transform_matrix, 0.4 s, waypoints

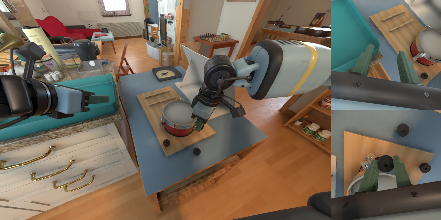R 467 -177 121, 0 0 -100, -72 70 0, 27. L 517 158 249, 73 -36 -58, -44 -90 0, 43. Base. Head -8 44. Camera 220 -10 455, 72 -10 -69, -13 -99 0
right matrix: -0.697 -0.717 0.000 0.467 -0.717 0.697 0.001 -0.177 0.000 0.001 -1.000 0.121; gripper: 0.027
left matrix: 0.521 -0.440 0.731 0.517 -0.252 -0.898 -0.361 0.158 0.815 0.004 -0.579 0.249; gripper: 0.043
base: 0.000 0.000 0.000
head: -0.132 0.764

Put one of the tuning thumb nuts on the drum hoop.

right matrix: -0.735 -0.678 -0.005 0.508 -0.678 0.735 0.003 -0.191 0.002 0.005 -1.000 0.154; gripper: 0.000
left matrix: 0.522 -0.438 0.731 0.517 -0.251 -0.899 -0.359 0.158 0.815 0.004 -0.580 0.249
